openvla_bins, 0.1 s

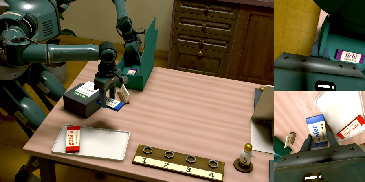R -110 37 1469, -4 83 56, -50 47 -72, 48. L 21 -146 1912, 38 82 42, -25 53 -81, 9. Base. Camera 977, 4 -83 -56

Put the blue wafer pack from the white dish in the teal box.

129 121 139 126 150 143 110 128 128 128 128 128 128 0 128 128 128
